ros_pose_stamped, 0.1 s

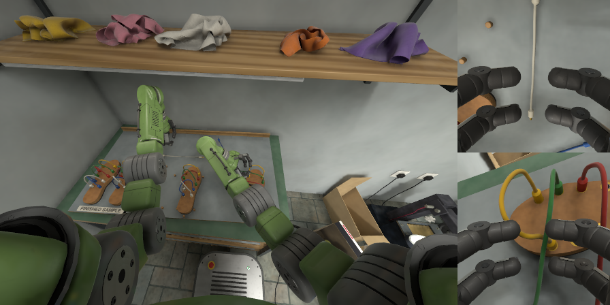R 519 -65 82, -1 -76 -65, -95 20 -22, 19, tips 18 -18 131, 18 17 131, -18 20 130, -18 -20 131. L 627 345 151, 0 0 -100, 100 2 0, 21, tips 19 19 131, 18 -18 131, -18 -18 131, -18 18 131. Base. Camera 110 7 733, 62 4 -79, 6 -100 0
right_pose: {position: {x: 0.5190, y: -0.0654, z: 0.0815}, orientation: {x: 0.537, y: -0.734, z: 0.333, w: 0.250}}
right_gripper: {position: 0.0189}
right_thumb: {thumb_x: 0.0185, thumb_y: -0.0178, thumb_z: 0.1310}
right_index: {index_x: 0.0184, index_y: 0.0170, index_z: 0.1306}
right_middle: {middle_x: -0.0184, middle_y: 0.0203, middle_z: 0.1304}
right_ring: {ring_x: -0.0184, ring_y: -0.0198, ring_z: 0.1307}
left_pose: {position: {x: 0.6270, y: 0.3446, z: 0.1508}, orientation: {x: -0.699, y: -0.715, z: 0.000, w: 0.002}}
left_gripper: {position: 0.0209}
left_thumb: {thumb_x: 0.0187, thumb_y: 0.0186, thumb_z: 0.1307}
left_index: {index_x: 0.0184, index_y: -0.0183, index_z: 0.1308}
left_middle: {middle_x: -0.0184, middle_y: -0.0182, middle_z: 0.1306}
left_ring: {ring_x: -0.0184, ring_y: 0.0184, ring_z: 0.1308}
base: {forward: 0.0000, left: 0.0000, turn_left: 0.000}

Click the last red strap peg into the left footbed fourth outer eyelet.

right_pose: {position: {x: 0.5185, y: -0.0654, z: 0.0816}, orientation: {x: 0.537, y: -0.734, z: 0.333, w: 0.250}}
right_gripper: {position: 0.0216}
right_thumb: {thumb_x: 0.0185, thumb_y: -0.0198, thumb_z: 0.1300}
right_index: {index_x: 0.0184, index_y: 0.0182, index_z: 0.1312}
right_middle: {middle_x: -0.0184, middle_y: 0.0198, middle_z: 0.1301}
right_ring: {ring_x: -0.0184, ring_y: -0.0197, ring_z: 0.1303}
left_pose: {position: {x: 0.6266, y: 0.3443, z: 0.1511}, orientation: {x: -0.699, y: -0.715, z: 0.000, w: 0.002}}
left_gripper: {position: 0.0207}
left_thumb: {thumb_x: 0.0187, thumb_y: 0.0185, thumb_z: 0.1307}
left_index: {index_x: 0.0184, index_y: -0.0182, index_z: 0.1307}
left_middle: {middle_x: -0.0184, middle_y: -0.0183, middle_z: 0.1305}
left_ring: {ring_x: -0.0184, ring_y: 0.0183, ring_z: 0.1309}
base: {forward: 0.0000, left: 0.0000, turn_left: -0.001}
